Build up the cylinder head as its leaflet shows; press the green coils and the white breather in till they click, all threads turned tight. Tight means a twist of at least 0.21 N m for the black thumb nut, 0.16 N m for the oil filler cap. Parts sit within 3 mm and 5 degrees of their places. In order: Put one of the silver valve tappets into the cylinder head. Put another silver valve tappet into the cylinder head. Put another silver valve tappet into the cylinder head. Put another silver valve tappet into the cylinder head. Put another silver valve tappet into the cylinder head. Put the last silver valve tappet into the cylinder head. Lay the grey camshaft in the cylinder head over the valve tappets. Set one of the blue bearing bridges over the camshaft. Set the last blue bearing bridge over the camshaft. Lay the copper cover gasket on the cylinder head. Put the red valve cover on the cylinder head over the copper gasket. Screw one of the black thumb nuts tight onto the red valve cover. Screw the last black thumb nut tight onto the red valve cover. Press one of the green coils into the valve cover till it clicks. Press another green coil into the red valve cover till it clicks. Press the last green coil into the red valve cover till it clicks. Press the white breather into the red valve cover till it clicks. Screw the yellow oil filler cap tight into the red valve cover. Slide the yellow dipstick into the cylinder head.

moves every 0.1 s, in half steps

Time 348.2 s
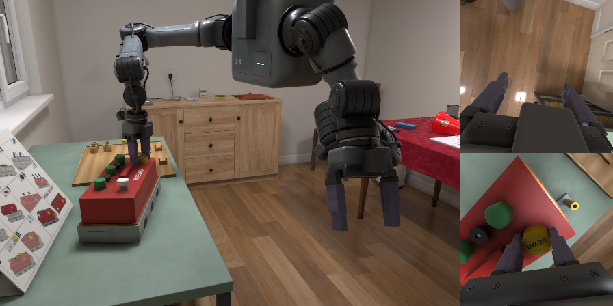C517 R421591522500600500554500584045e407493588 L554569378506589456405491470094e591563464

R501500498500602500500
R501500498500602500500e499496498
R501500498500604500500e499488496
R501500498500604500500
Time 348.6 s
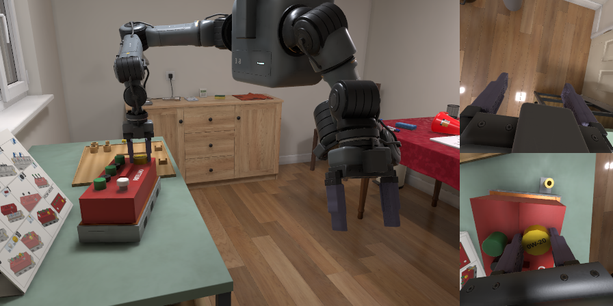C517 R422591522500600500598500521045e407493587 L554569378506590456405491470094e591563465

R501500498500600500500e501512502
R500500500500580500500e499492498
R501500502500560500500
R502500499500544500500e499492498
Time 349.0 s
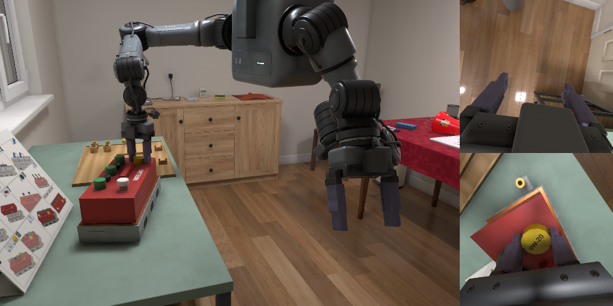C517 R421591522500600500595500468046e407493587 L554569378506590456405491470094e591562465

R502500501500530500500
R502500501500520500500
R502500501500514500500
hold
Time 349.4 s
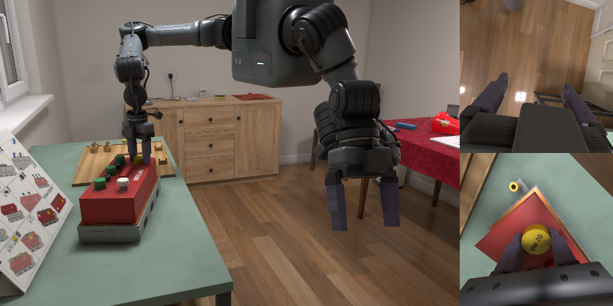C517 R422591522500600500590500456046e407492587 L554569378506590456405491470094e591563465

hold
R502500499500502500511
hold
hold
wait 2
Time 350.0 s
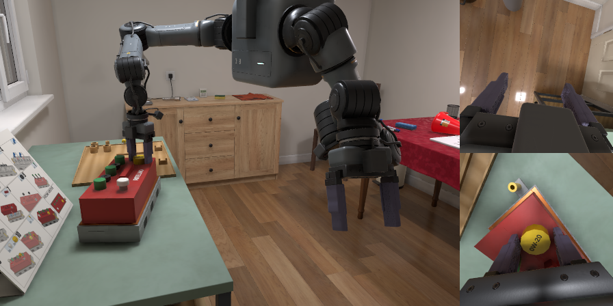C517 R422591522500600500590500455056e407492587 L554569378506590456405491470094e591563465

hold
hold
hold
R500482500
R500464500e499468502
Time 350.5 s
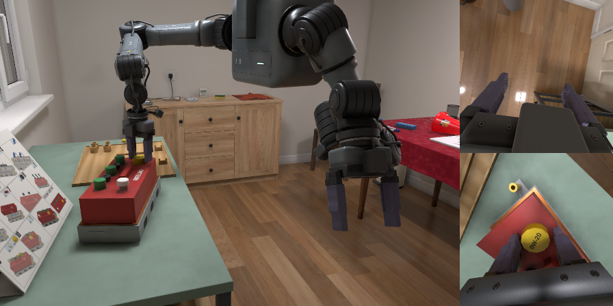C517 R422588522499600500589501455056e407492587 L554569378506590456405491470094e591563465

R498448501e499448504
R498442501e502450501
R500450500e504454499
R502468499e502460501
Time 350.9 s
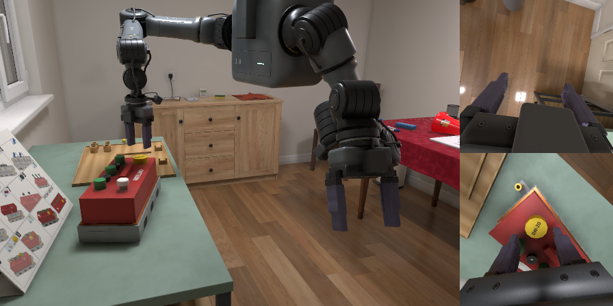C517 R422577522499600500589501455056e407481588 L554569378506590456405491470094e591563465

R500484500e503472497
R500494500e501490498
hold
hold
hold
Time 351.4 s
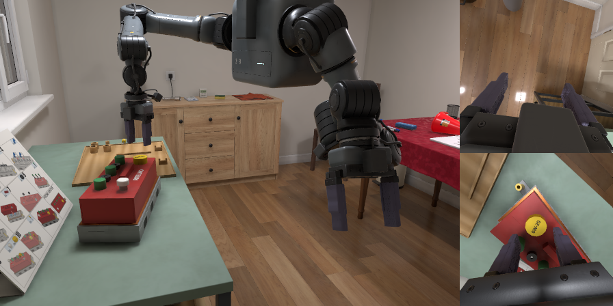C517 R422576522500600500589501455056e407478587 L554569378506589456405491470094e591563464

hold
B500497499
B501489497
B503479494
B504468490
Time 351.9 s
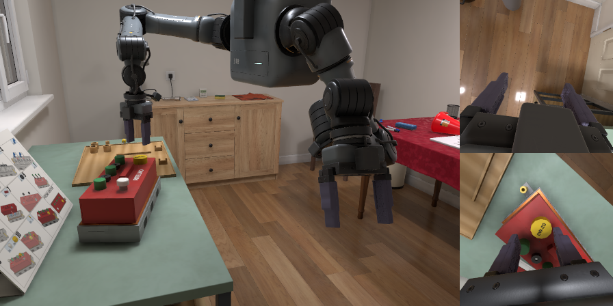C517 R419576526500600500589500455056e405478592 L550569381505589456405491471094e588563468

B504458487
B505450485
B506444483
B506439481
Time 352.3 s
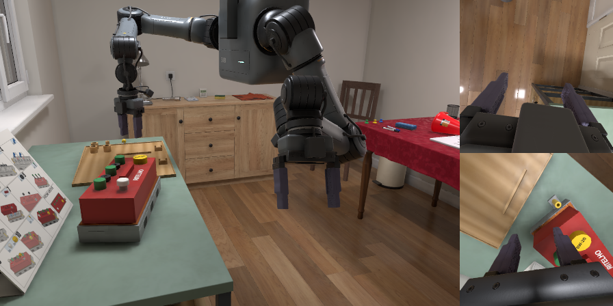C517 R407576549500600500587501450056e396478616 L530569398503590456404491475094e572563483

B506436481
B506435481
B506437481
B506441481
